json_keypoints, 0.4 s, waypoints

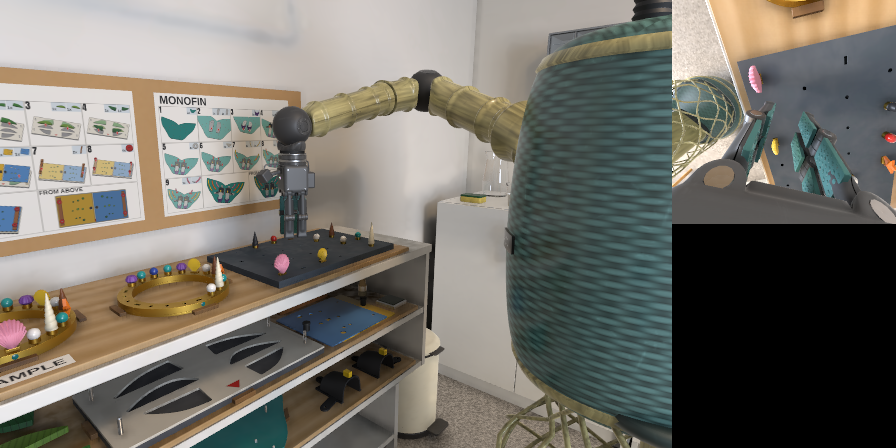R 621 -273 939, 2 0 -100, 50 -87 0, 34. Base. Camera 332 661 1162, 19 -96 -21, -98 -20 0
{"arm": {"points": [619.7, -273.4, 1059.3, 608.0, -249.8, 939.1, 634.9, -296.3, 939.4]}, "base": [0.0, 0.0, 0.000]}

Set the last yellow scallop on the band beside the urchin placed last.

{"arm": {"points": [552.1, -323.8, 1038.1, 529.5, -309.5, 918.1, 575.2, -337.8, 918.1]}, "base": [0.0, 0.1, 0.000]}
